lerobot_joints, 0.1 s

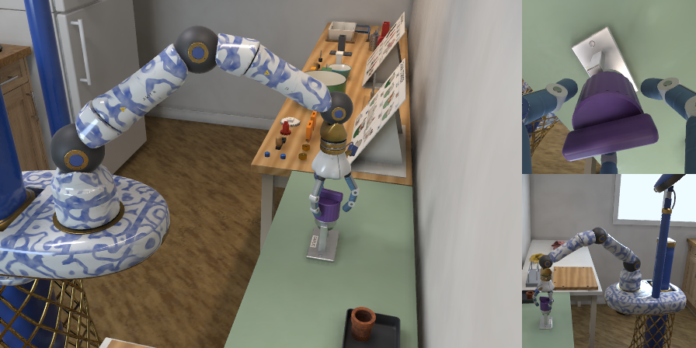R joints -22 46 -11 74 9 60 73, 609 146 126, 1 -1 -100, 45 -89 1, 70, tips 0 -43 147, 37 22 147, -37 21 147. Torso joints 591. Camera 580 -925 808, -11 86 -49, 99 14 2
{"j1.pos": -21.9, "j2.pos": 46.4, "j3.pos": -11.2, "j4.pos": 74.2, "j5.pos": 8.6, "j6.pos": 59.7, "j7.pos": 73.2, "grip.pos": 49, "thumb_x.pos": 0.0, "thumb_y.pos": -42.8, "thumb_z.pos": 146.7, "index_x.pos": 37.3, "index_y.pos": 21.7, "index_z.pos": 146.9, "middle_x.pos": -37.1, "middle_y.pos": 21.3, "middle_z.pos": 146.9, "t1.pos": 590.6}

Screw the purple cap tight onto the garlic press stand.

{"j1.pos": -17.8, "j2.pos": 46.1, "j3.pos": -4.6, "j4.pos": 74.0, "j5.pos": 3.5, "j6.pos": 59.4, "j7.pos": 47.7, "grip.pos": 49, "thumb_x.pos": 0.0, "thumb_y.pos": -42.4, "thumb_z.pos": 146.1, "index_x.pos": 37.2, "index_y.pos": 21.6, "index_z.pos": 147.0, "middle_x.pos": -36.9, "middle_y.pos": 21.2, "middle_z.pos": 147.0, "t1.pos": 590.6}
